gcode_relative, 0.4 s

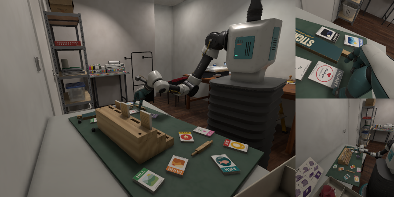R 426 -469 64, 33 -8 -94, -19 -98 1, 43, tips 15 7 125, 15 86 125, 6 44 74, -10 41 66, -22 39 59. Base. Camera 963 324 387, -59 -75 -29, -78 63 -4

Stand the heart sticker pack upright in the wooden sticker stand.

G91 G1 X-0.5 Y-0.2 Z-3.2 A0.1 B-0.1 C-0.2 S42.9
